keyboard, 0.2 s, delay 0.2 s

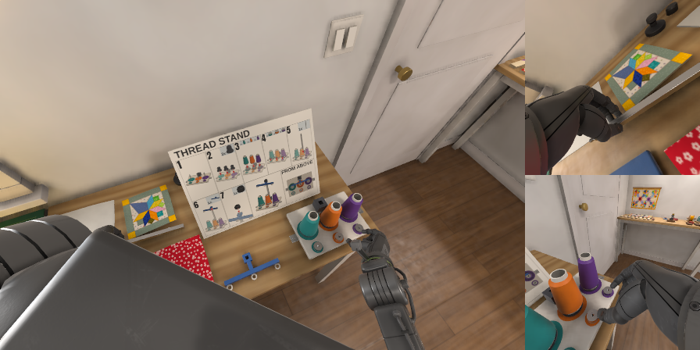R 259 636 228, -29 79 54, 88 0 48, 26, tips 13 13 104, 13 65 105, 5 36 62, -8 34 56, -18 33 50. L -428 711 232, 1 100 1, 40 0 -92, 6, tips 13 -29 104, 22 -47 105, 5 -48 105, -8 -35 47, -18 -34 43. Base. Head 23 56. Camera 742, 0 83 56, 100 0 0

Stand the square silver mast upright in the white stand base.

R> x1 L> a16 r5 s9 i5 q6 l1 x6
